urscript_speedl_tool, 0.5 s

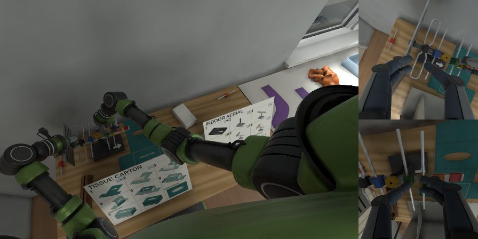R -365 769 383, -14 99 -5, 91 15 38, 17, tips 0 -23 146, 12 12 143, -12 12 143. L -490 685 264, -26 91 33, 76 -2 65, 24, tips 0 21 145, 12 -20 146, -12 -21 147. Base. Camera 1709, 0 86 50, 100 0 0

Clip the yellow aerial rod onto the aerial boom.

speedl(in_tool([0.002, -0.038, -0.041, 0.00, 0.00, 0.00]), a=5) # right
rq_move(167) # right
set_thumb([0.000, -0.001, 0.000]) # right
set_index([0.000, 0.018, 0.002]) # right
set_middle([0.000, 0.017, 0.003]) # right
speedl(in_tool([0.001, 0.000, 0.002, 0.00, 0.00, 0.00]), a=5) # left
rq_move(206) # left
set_thumb([0.000, 0.000, 0.000]) # left
set_index([0.000, 0.000, 0.000]) # left
set_middle([0.000, 0.000, 0.000]) # left
set_base([0.000, 0.000, 0.000])
